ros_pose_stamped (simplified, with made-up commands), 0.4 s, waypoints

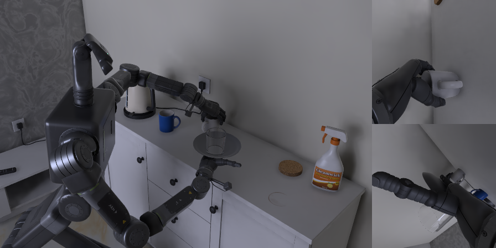R 492 158 187, 15 50 85, 32 79 -52, 96, tips 122 1 32, 34 147 91, 5 157 98, -23 148 93, -49 123 83. L 483 528 67, 11 46 -88, -97 23 0, 75, tips 15 1 125, 21 -90 125, 4 -89 125, -13 -92 122, -27 -83 111. Camera 392 -1131 951, -2 88 -48, 100 3 0
right_pose: {position: {x: 0.4922, y: 0.1584, z: 0.1873}, orientation: {x: -0.268, y: 0.029, z: -0.179, w: 0.946}}
right_gripper: {position: 0.0960}
right_thumb: {thumb_x: 0.1218, thumb_y: 0.0007, thumb_z: 0.0318}
right_index: {index_x: 0.0342, index_y: 0.1473, index_z: 0.0915}
right_middle: {middle_x: 0.0054, middle_y: 0.1566, middle_z: 0.0983}
right_ring: {ring_x: -0.0226, ring_y: 0.1481, ring_z: 0.0933}
right_little: {little_x: -0.0488, little_y: 0.1232, little_z: 0.0829}
left_pose: {position: {x: 0.4834, y: 0.5276, z: 0.0671}, orientation: {x: -0.603, y: 0.759, z: 0.151, w: 0.194}}
left_gripper: {position: 0.0750}
left_thumb: {thumb_x: 0.0150, thumb_y: 0.0005, thumb_z: 0.1247}
left_index: {index_x: 0.0208, index_y: -0.0897, index_z: 0.1249}
left_middle: {middle_x: 0.0037, middle_y: -0.0894, middle_z: 0.1255}
left_ring: {ring_x: -0.0128, ring_y: -0.0925, ring_z: 0.1219}
left_little: {little_x: -0.0269, little_y: -0.0826, little_z: 0.1109}

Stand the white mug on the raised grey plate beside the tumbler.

right_pose: {position: {x: 0.4920, y: 0.1587, z: 0.1893}, orientation: {x: -0.265, y: 0.033, z: -0.184, w: 0.946}}
right_thumb: {thumb_x: 0.1216, thumb_y: 0.0007, thumb_z: 0.0317}
right_index: {index_x: 0.0345, index_y: 0.1462, index_z: 0.0930}
right_middle: {middle_x: 0.0057, middle_y: 0.1566, middle_z: 0.0982}
right_ring: {ring_x: -0.0227, ring_y: 0.1476, ring_z: 0.0939}
right_little: {little_x: -0.0487, little_y: 0.1227, little_z: 0.0832}
left_pose: {position: {x: 0.4828, y: 0.5279, z: 0.0666}, orientation: {x: -0.603, y: 0.760, z: 0.152, w: 0.189}}
left_gripper: {position: 0.0565}
left_thumb: {thumb_x: 0.0160, thumb_y: -0.0227, thumb_z: 0.1247}
left_index: {index_x: 0.0209, index_y: -0.0765, index_z: 0.1251}
left_middle: {middle_x: 0.0037, middle_y: -0.0837, middle_z: 0.1252}
left_ring: {ring_x: -0.0128, ring_y: -0.0825, ring_z: 0.1219}
left_little: {little_x: -0.0277, little_y: -0.0860, little_z: 0.1091}
